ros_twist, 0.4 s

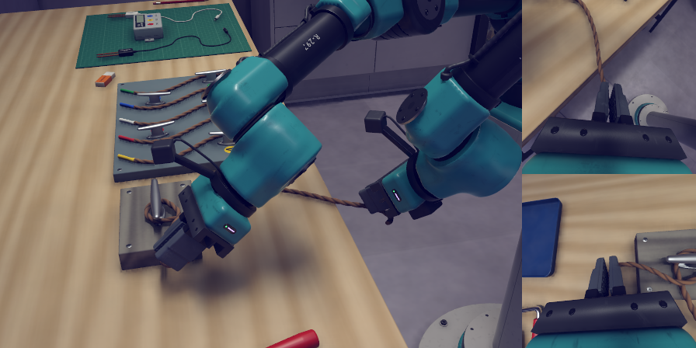R 913 92 906, 76 -11 -64, -15 -99 0, 6. L 597 81 878, 25 -69 -68, -94 -34 0, 6. Camera 1045 661 1383, -35 -77 -54, -90 43 -3

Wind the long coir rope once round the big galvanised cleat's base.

right_twist: {linear: {x: 0.000, y: 0.001, z: 0.007}, angular: {x: 0.00, y: 0.00, z: -0.03}}
right_gripper: {position: 0.042}
left_twist: {linear: {x: 0.001, y: 0.002, z: 0.001}, angular: {x: 0.00, y: 0.00, z: 0.00}}
left_gripper: {position: 0.000}
